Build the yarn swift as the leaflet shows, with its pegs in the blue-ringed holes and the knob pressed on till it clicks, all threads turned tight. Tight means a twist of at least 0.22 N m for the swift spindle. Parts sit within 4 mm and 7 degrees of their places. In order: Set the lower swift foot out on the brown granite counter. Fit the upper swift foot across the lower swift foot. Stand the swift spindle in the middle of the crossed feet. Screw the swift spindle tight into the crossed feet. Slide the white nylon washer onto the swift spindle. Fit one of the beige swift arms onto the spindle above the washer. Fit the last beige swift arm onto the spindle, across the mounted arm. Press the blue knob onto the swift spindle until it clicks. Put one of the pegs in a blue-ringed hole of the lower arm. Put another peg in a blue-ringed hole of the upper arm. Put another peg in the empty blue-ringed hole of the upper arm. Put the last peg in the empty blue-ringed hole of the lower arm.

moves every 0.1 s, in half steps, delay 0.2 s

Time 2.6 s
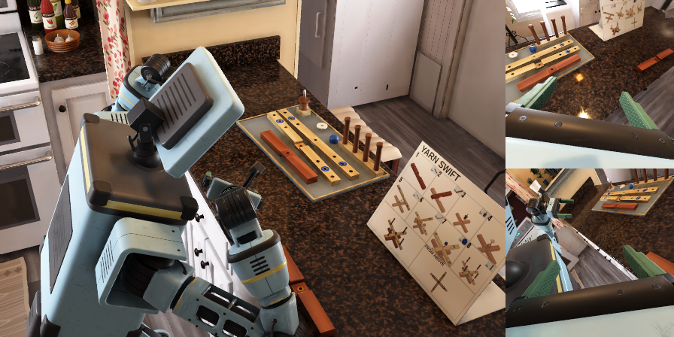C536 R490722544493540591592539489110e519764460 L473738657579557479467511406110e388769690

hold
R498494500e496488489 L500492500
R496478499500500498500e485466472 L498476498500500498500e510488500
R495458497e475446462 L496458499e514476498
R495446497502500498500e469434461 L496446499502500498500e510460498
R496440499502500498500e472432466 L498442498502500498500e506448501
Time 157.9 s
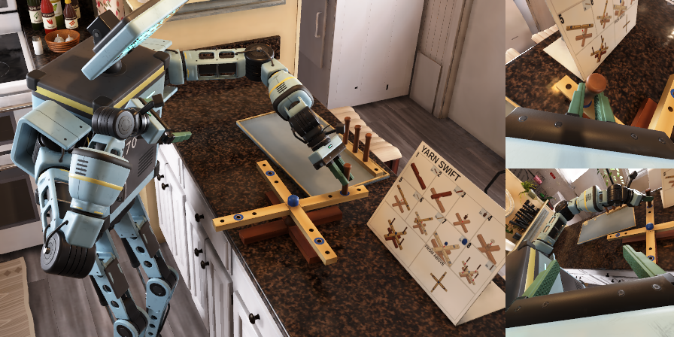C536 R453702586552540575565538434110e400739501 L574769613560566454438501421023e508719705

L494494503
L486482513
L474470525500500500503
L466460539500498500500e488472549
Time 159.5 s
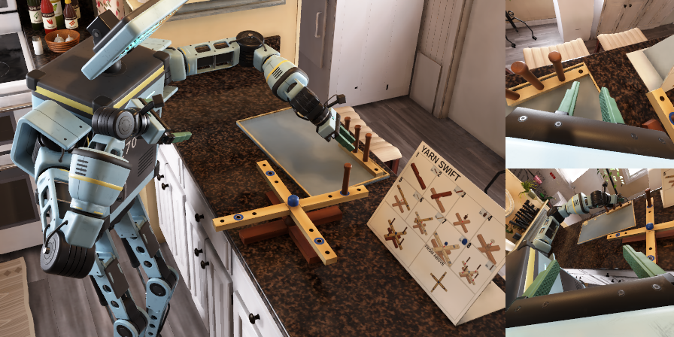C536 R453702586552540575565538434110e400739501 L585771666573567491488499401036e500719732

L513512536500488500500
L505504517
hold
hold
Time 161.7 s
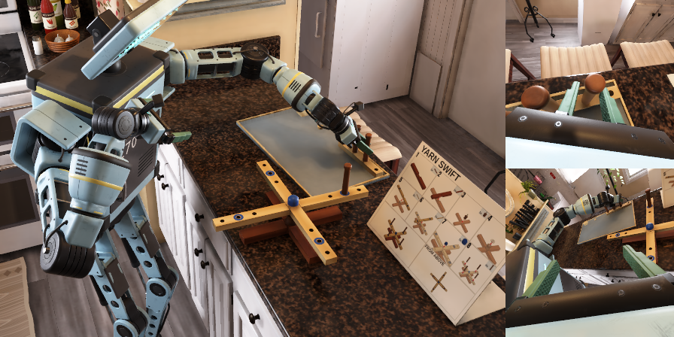C536 R453702586552540575565538434110e400739501 L602785680574568503504500400036e503727723

hold
L500496502
L500482502
L500464502
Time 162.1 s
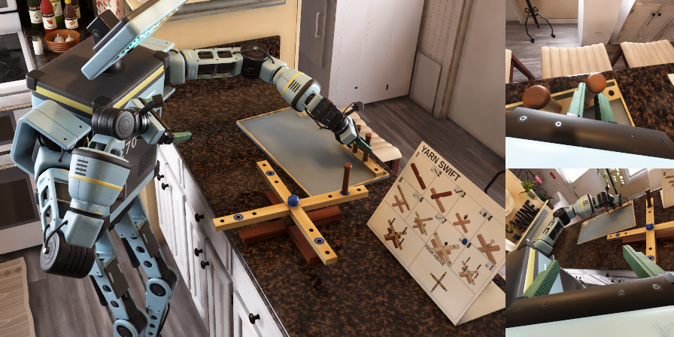C536 R453702586552540575565538434110e400739501 L602785680574568503504500400017e503727724

L497444496e497470509
L489436486500504500500e498464511
L468448455500510500500
L449464428500516500500
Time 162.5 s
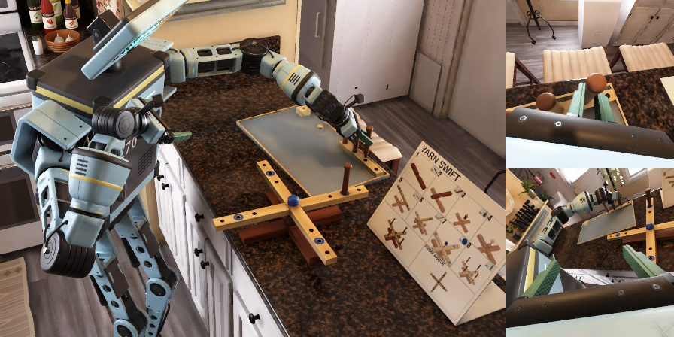C536 R453702586552540575565538434110e400739501 L601776680574567503504500400017e503723725

L438476414500520500500
L435482410500520500500
L435484410500520500500e504486487
L435482408498520500500e505484483
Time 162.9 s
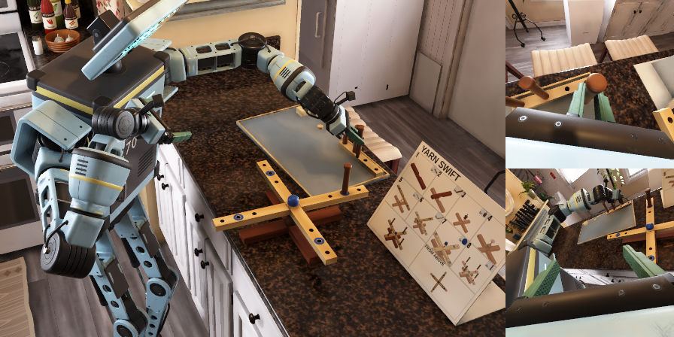C536 R453702586552540575565538434110e400739501 L590768665574567494492501400017e502719727

L435482410498520502500e506486479
L433486410500520502500e510490474
L435482410500520500500e511490470
L435484408500522500500e510490464
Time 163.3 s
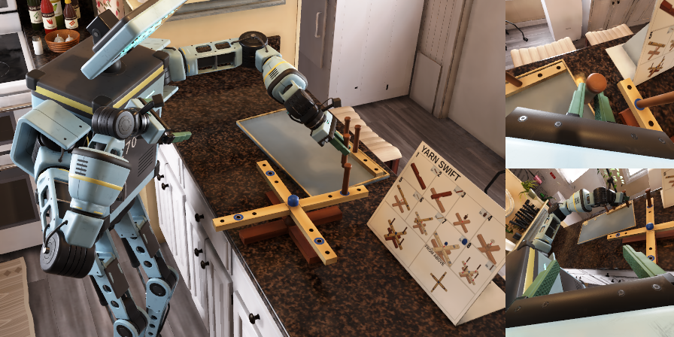C536 R453702586552540575565538434110e400739501 L578765648572567485479500402017e503716723

L437484408500522500500e511490459
L440484405500524500500e510490454
L454490401500526502500e513494445
L472484391498532500500e509492437
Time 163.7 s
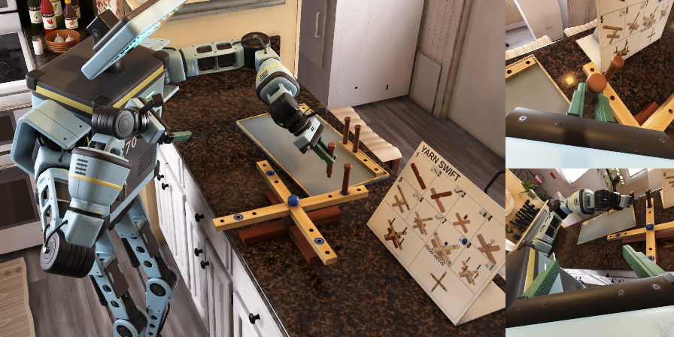C536 R453702586552540575565538434110e400738501 L562761626568567472462501408017e505714716

L495496393500534502500
L514494394500538500500
L524502398500538500500
L531502403498538500500
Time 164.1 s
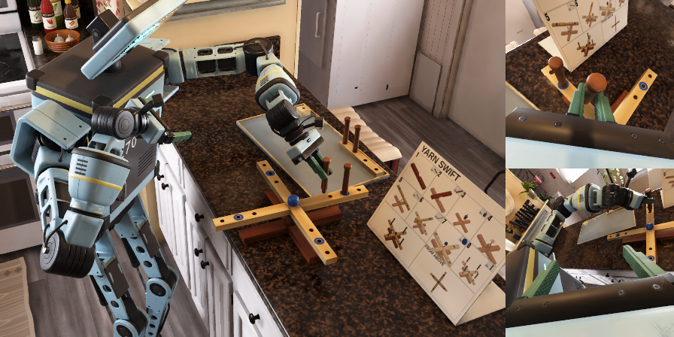C536 R453702586552540575565538434110e400738501 L558759603560568457441501419017e508713702

L534500415498534500500
L531500425500530500500
L524502441500524500500
L517500456500518500500
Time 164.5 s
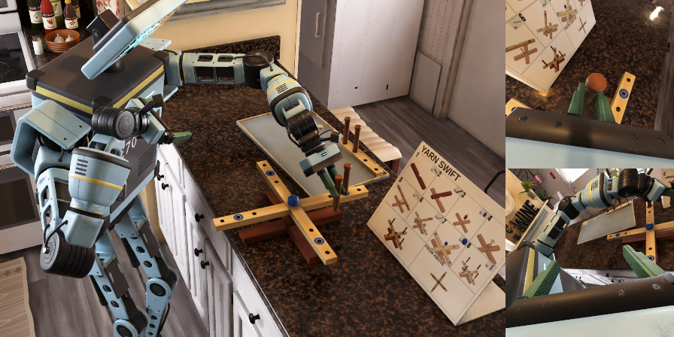C536 R453702586552540575565538434110e400738501 L564759583546568443422500437017e508716686

L510500478
hold
hold
hold
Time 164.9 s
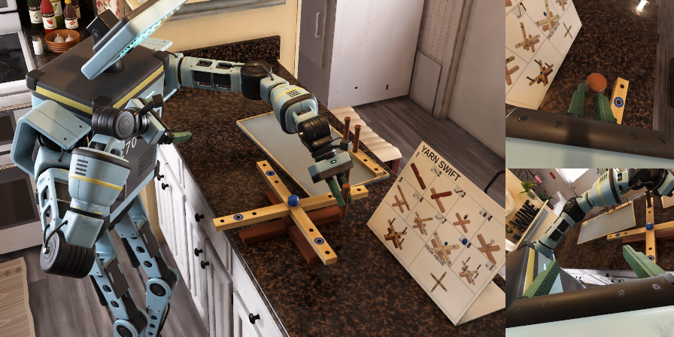C536 R453702586552540575565538434110e400738501 L567759575540568439416500446017e506719674

hold
hold
L485502486498502500500
L470502471
L458504457
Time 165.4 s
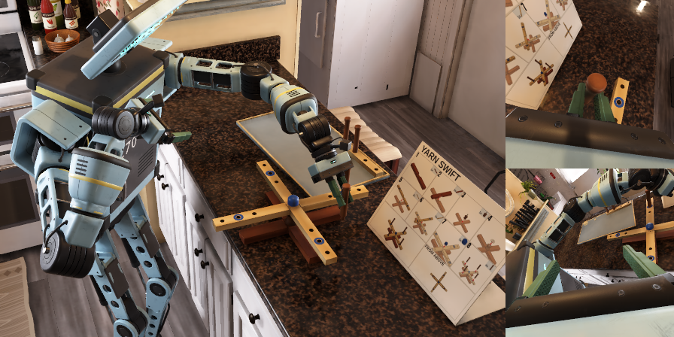C536 R453702586552540575565538434110e400739501 L567759575540568439416500446017e506719674

L453502452
L451504454
L456504457
L465506466
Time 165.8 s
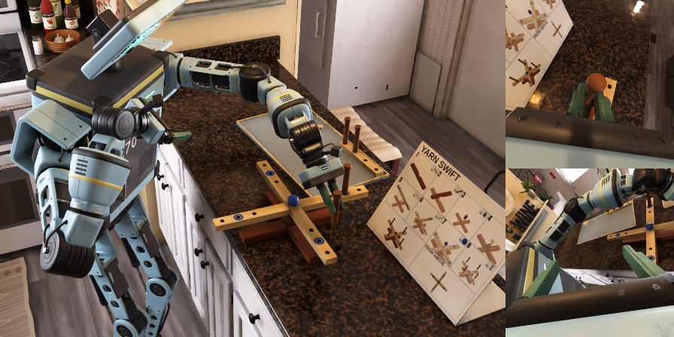C536 R453702586552540575565538434110e400739501 L559760567539568438415500447017e504719670

L473508472
L485514484e496498489
L493516493
L498510498
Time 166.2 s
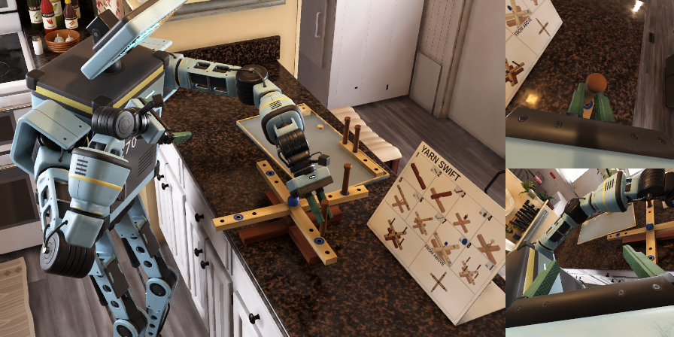C536 R453702586552540575565538434110e400739501 L551761559539568438415500447017e503719665

hold
hold
hold
L500502500
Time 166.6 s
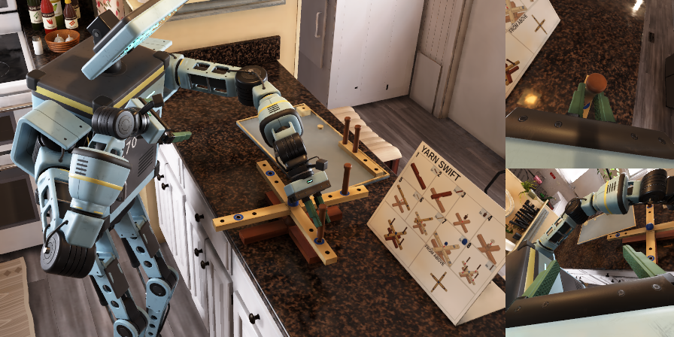C536 R453702586552540575565538434110e400739501 L550763558539568438415500447017e502719664

L500506500
L498510498498498500500
L498510498
L500510500
L502510500
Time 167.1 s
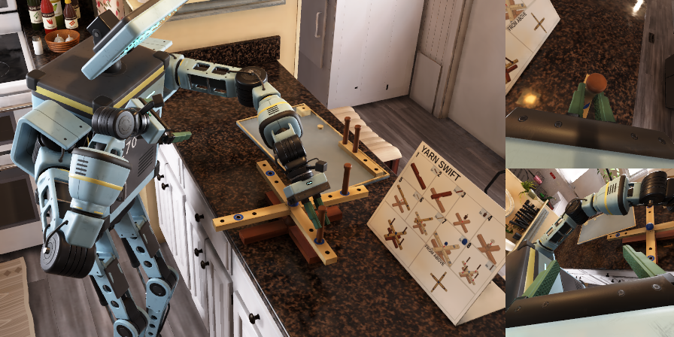C536 R453702586552540575565538434110e400739501 L550765558539568438416499446017e502719664

L502510500
L500510500
L498510500
L498510500
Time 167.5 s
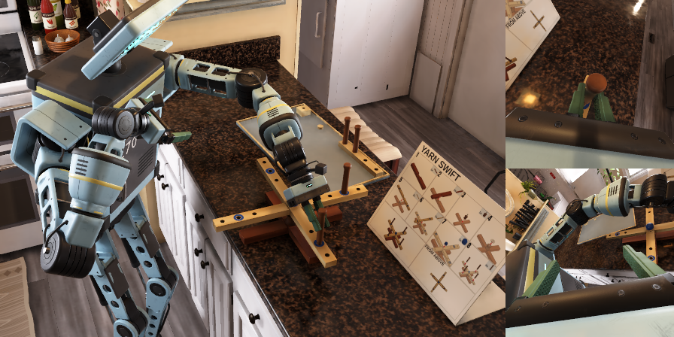C536 R453702586552540575565538434110e400739501 L550767558540567438416499446017e502721663

L500508500
hold
hold
hold
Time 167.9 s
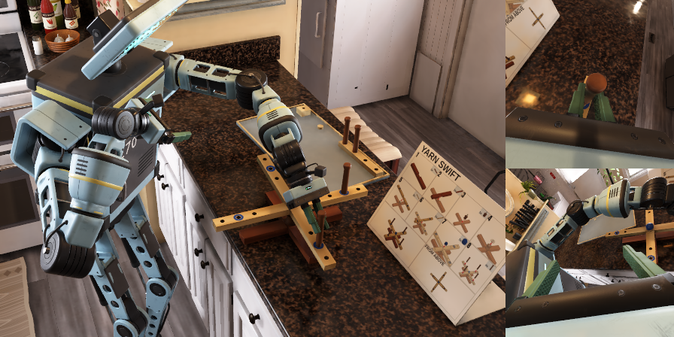C536 R453702586552540575565538434110e400739501 L550769558539567438416499446017e502722663

L500494500502502498500
L500486500
L500480502
L500480502
L500484502
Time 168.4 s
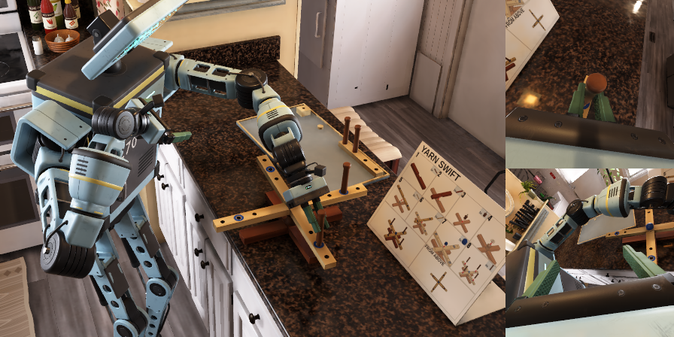C536 R453702586552540575565538434110e400739501 L550768558540567438415500447017e502721664

L502490500
L502494500
L500498500
hold
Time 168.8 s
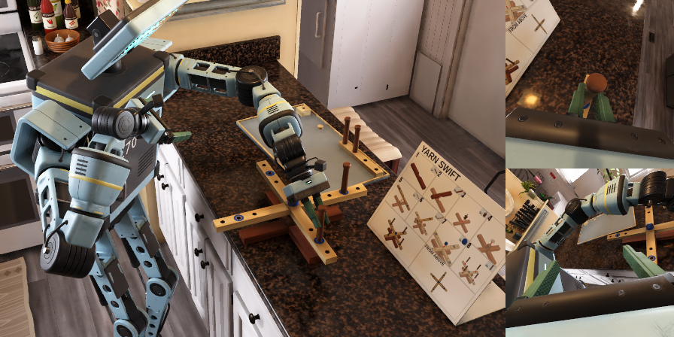C536 R453702586552540575565538434110e400739501 L550764558540567438415500447017e502719664

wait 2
L500500502
L499502504500498502500
L499504504
L498506502
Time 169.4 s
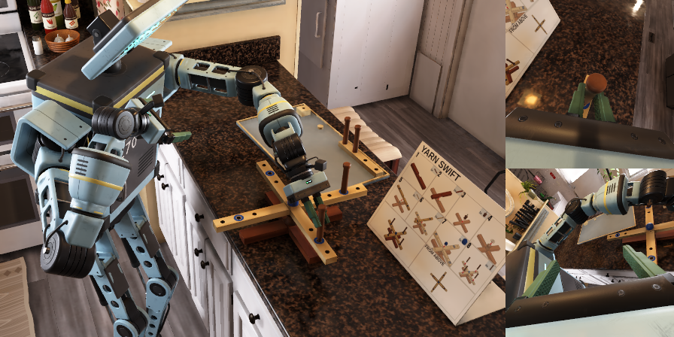C536 R453702586552540575565538434110e400739501 L550764558540567438415500447017e503719664

L500508500
L500510498
L500510498
L500510500
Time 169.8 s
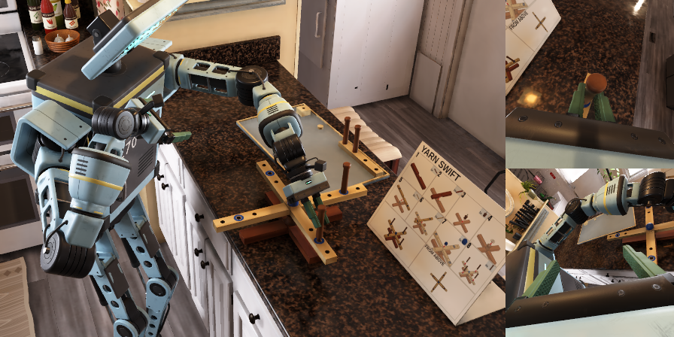C536 R453702586552540575565538434110e400739501 L550765559540568438416500446017e503719665

L500510500
L500510500
L500508500
L500508500
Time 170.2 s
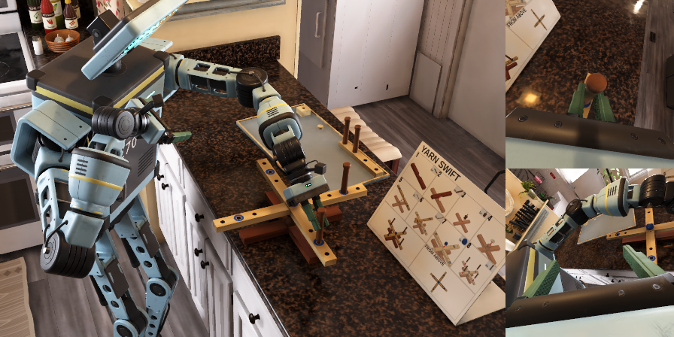C536 R453702586552540575565538434110e400739501 L550767559540568438416500446017e503721664

hold
L500502500
hold
hold
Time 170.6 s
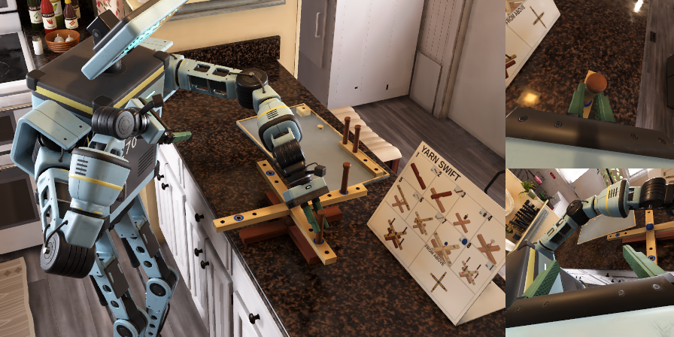C536 R453702586552540575565538434110e400739501 L550769559539568438416500446017e503722664

L500500500500500500516
hold
hold
hold
L497494505
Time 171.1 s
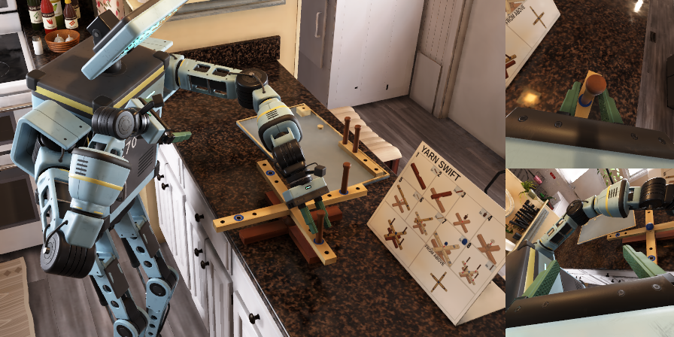C536 R453702586552540575565538434110e400739501 L550769559540568438416500446033e503721664

L491484516
L485472529
L477462543
L487466561500494500503
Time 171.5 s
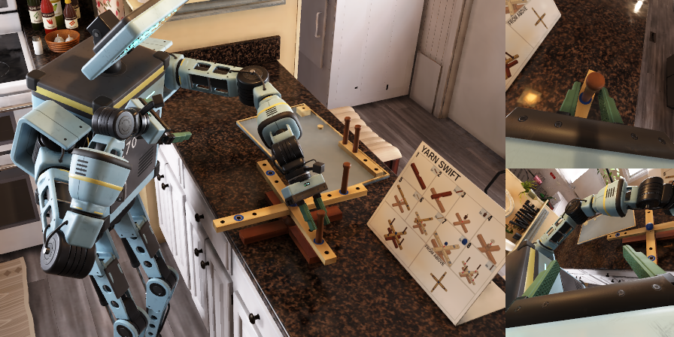C536 R453702586552540575565538434110e400739501 L548766561540568438416500446033e503720666

L505482582500486500500e515474574
L521500596500480500500e512484579
L530508602500476500500e508494580
L535512604500476502500e504500579
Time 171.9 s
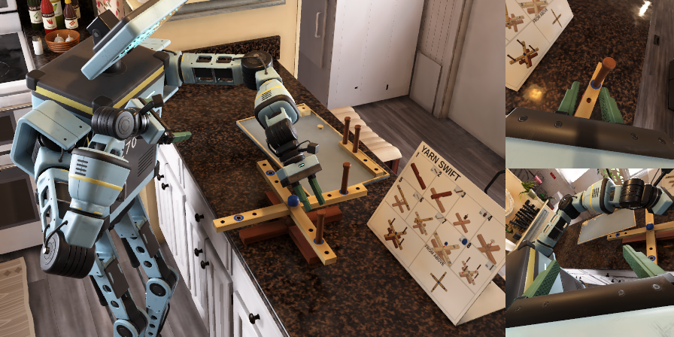C536 R453702586552540575565538434110e400739501 L546761573543568440419500442036e507714680

L535512605500476502500e501502575
L535512604500474500500e499504573
L532512602502474500500e494504570
L532512602502476500500e492506567
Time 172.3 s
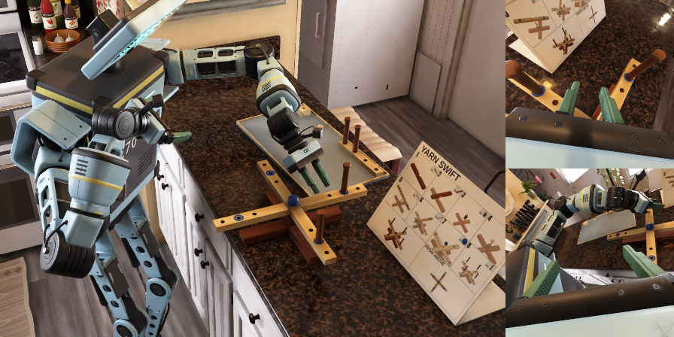C536 R453702586552540575565538434110e400739501 L554763598554568450432499426036e508714698

L535510604500476500500e488504567
L535516605500474500500e485508566
L533512604500476500500e485506562
L533512606502476500500e482506560
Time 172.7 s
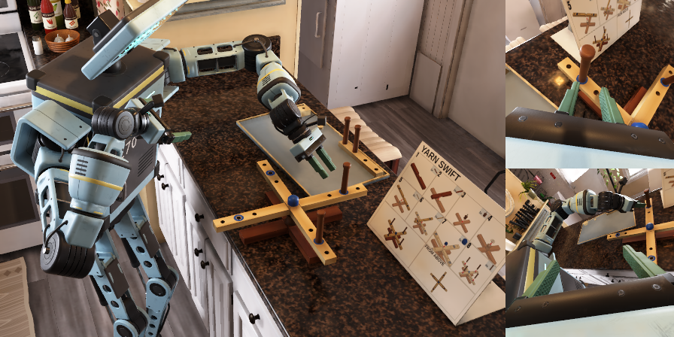C536 R453702586552540575565538434110e400739501 L561766621562568461447499415036e506715713

L533514604502474500500e481508554
L532510602500474500500e479506551
L533512604500474502500e477506551
L533512606500476500500e476508547
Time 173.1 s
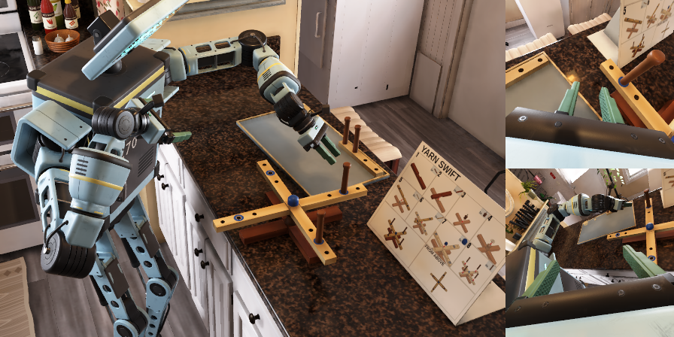C536 R453702586552540575565538434110e400739501 L568768643569568473464500407036e502716726

L533512606500476500500e476508545
L531510604500474500500e477506541
L529514605502474500500e480506534
L530510598502476500500
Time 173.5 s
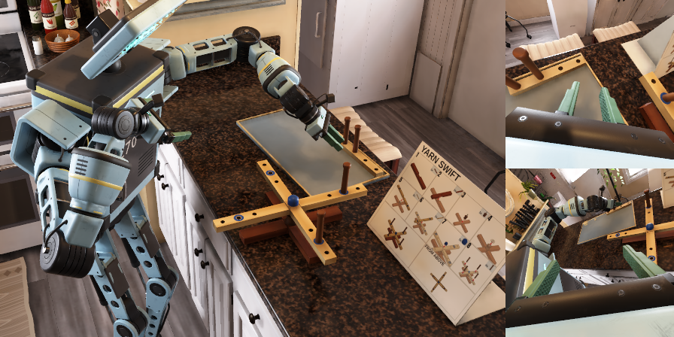C536 R453702586552540575565538434110e400738501 L576771666572568486482499402036e497718736

L526508587500480500500
L521510573500482500500
L516506556500486500500
L510502535500492500500
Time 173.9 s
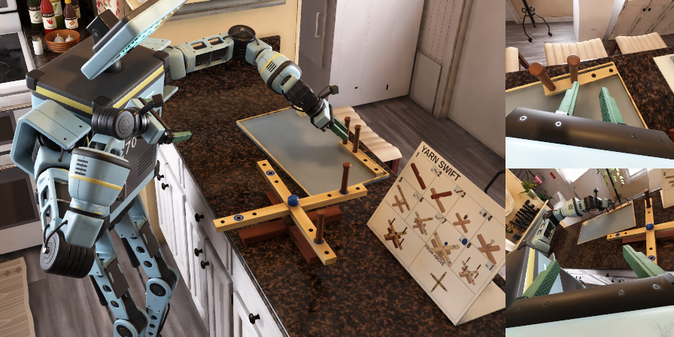C536 R453702586552540575565538434110e400739501 L581774687573568499499499400036e493719743

L504500513
hold
L500500500
hold
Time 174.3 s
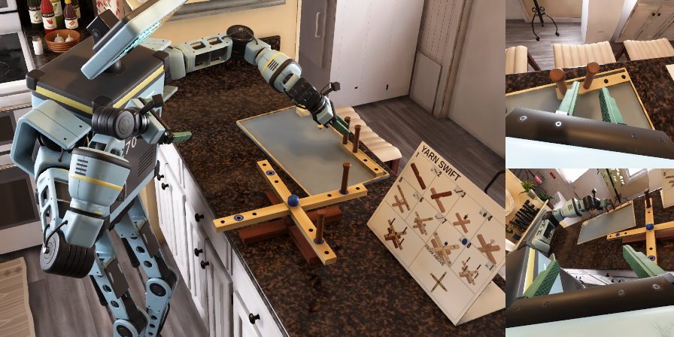C536 R453702586552540575565538434110e400739501 L583774693573568502504499400036e491720745

L506508501
L516522501502498500500
L525532502
L533534502
L535530502e518504474
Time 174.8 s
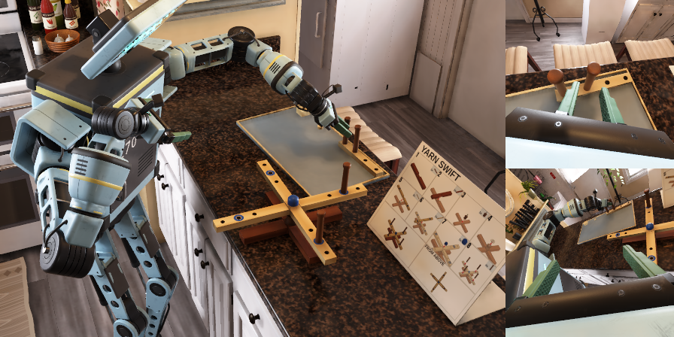C536 R453702586552540575565538434110e400739501 L585777693573568503504500400036e492721744

L531524501
L525516502
L518512501
L512508500
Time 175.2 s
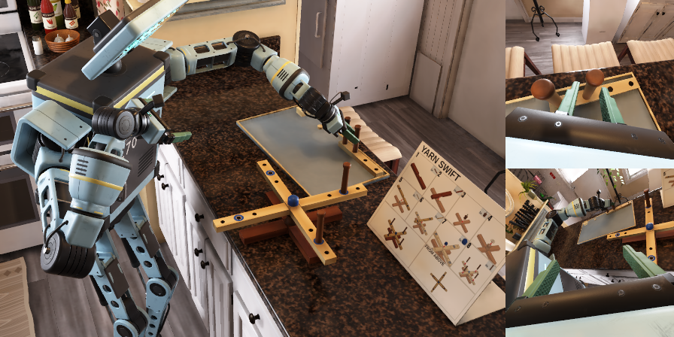C536 R453702586552540575565538434110e400739501 L592783693573568504505500400036e496722739

hold
hold
L500500500
hold
L500500502
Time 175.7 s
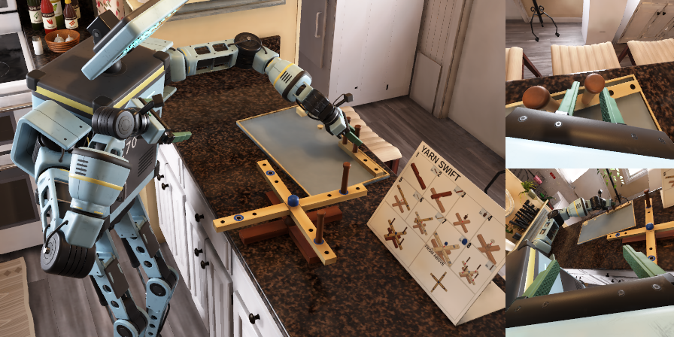C536 R453702586552540575565538434110e400739501 L595784694573568503505500400036e497723736

L500500502
L498500502500500500464
hold
L500500502
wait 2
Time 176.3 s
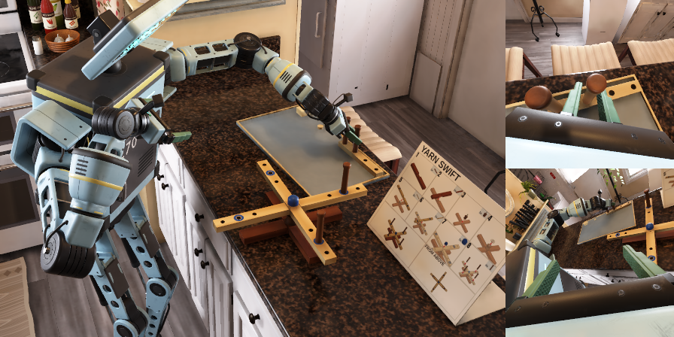C536 R453702586552540575565538434110e400739501 L595784694573568503505500400020e497723737

hold
L500492502
L500474502
L498452500502502500500
L493436497
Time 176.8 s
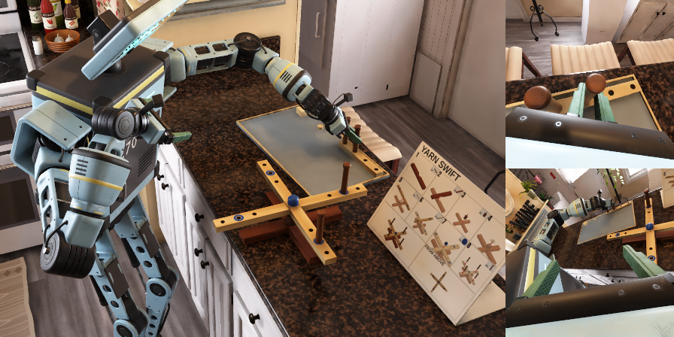C536 R453702586552540575565538434110e400739501 L595784694573568503504500400017e497723737

L474440482500512502500
L451458462500526502500
L434474451500536500500
L428482448498538500500e470490538
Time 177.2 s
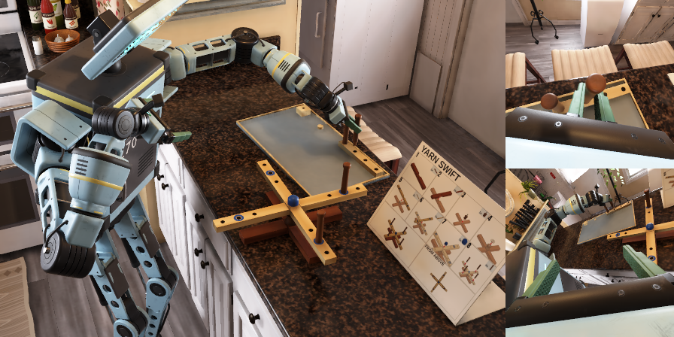C536 R453702586552540575565538434110e400739501 L592772692573568501500500400017e495719740

L425484446498538500500e471490534
L425484444500538500500e475494529
L423488447500540502500e476498527
L425486446498540502500
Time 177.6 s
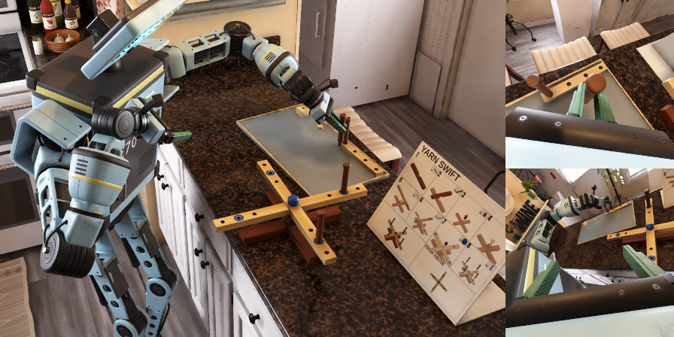C536 R453702586552540575565538434110e400738501 L577767681571568481474500404017e488717749

L425484446498538502500
L423484447500538500500
L421484447500538500500
L422484449498538500500
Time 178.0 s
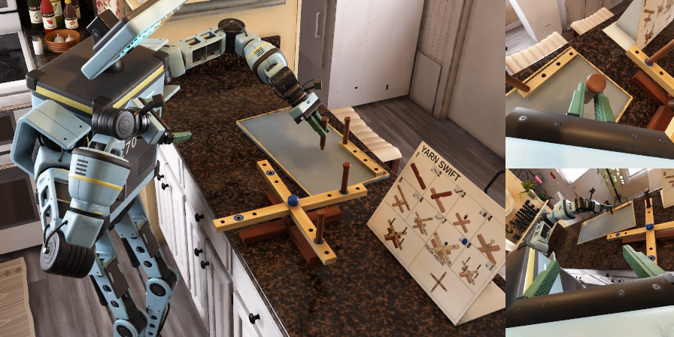C536 R453702586552540575565538434110e400739501 L561764670562568462447500415017e484717754

L426484452498538502500
L433486455500534502500
L445488463500528500500e500490500
L458492471500522500500
